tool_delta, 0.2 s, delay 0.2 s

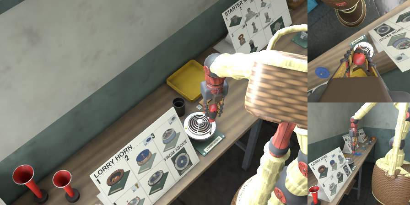R 137 1304 866, 0 100 0, -97 0 -26, 30. Base. Camera 1552, -6 82 58, 100 7 0

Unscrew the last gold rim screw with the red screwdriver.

R501499495500499568470 B500500500
